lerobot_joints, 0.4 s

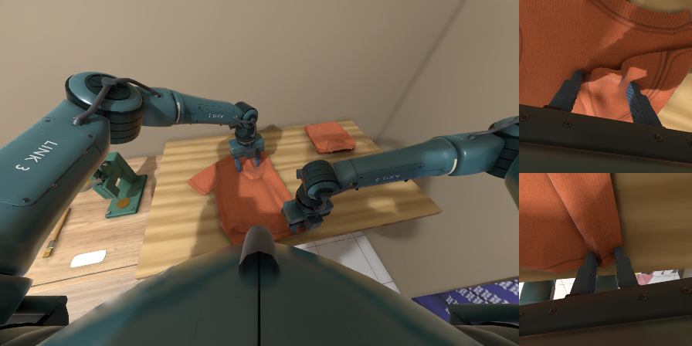R joints 87 37 -111 126 -106 73 -107, 318 -114 807, 0 1 -100, 31 -95 -1, 26. L joints 94 4 -124 59 -68 64 -109, 556 42 806, 0 0 -100, 38 -93 0, 62. Torso joints 351. Base. Head 0 49. Camera 107 0 1276, 66 0 -75, 0 -100 0
{"right_j1.pos": 87.0, "right_j2.pos": 37.5, "right_j3.pos": -110.7, "right_j4.pos": 126.2, "right_j5.pos": -105.6, "right_j6.pos": 72.7, "right_j7.pos": -106.7, "right_grip.pos": 23, "left_j1.pos": 94.2, "left_j2.pos": 4.1, "left_j3.pos": -123.7, "left_j4.pos": 59.2, "left_j5.pos": -67.8, "left_j6.pos": 64.2, "left_j7.pos": -109.2, "left_grip.pos": 56, "t1.pos": 350.7, "forward.pos": 0.0, "left.pos": 0.0, "turn_left.pos": 0.0, "pan.pos": -0.1, "tilt.pos": 48.7}

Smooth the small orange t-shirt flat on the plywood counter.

{"right_j1.pos": 86.8, "right_j2.pos": 36.9, "right_j3.pos": -110.7, "right_j4.pos": 126.1, "right_j5.pos": -105.8, "right_j6.pos": 72.8, "right_j7.pos": -106.2, "right_grip.pos": 28, "left_j1.pos": 94.4, "left_j2.pos": 4.8, "left_j3.pos": -124.0, "left_j4.pos": 60.2, "left_j5.pos": -68.2, "left_j6.pos": 64.0, "left_j7.pos": -108.9, "left_grip.pos": 61, "t1.pos": 350.5, "forward.pos": -0.1, "left.pos": 0.2, "turn_left.pos": 0.0, "pan.pos": -0.1, "tilt.pos": 48.7}
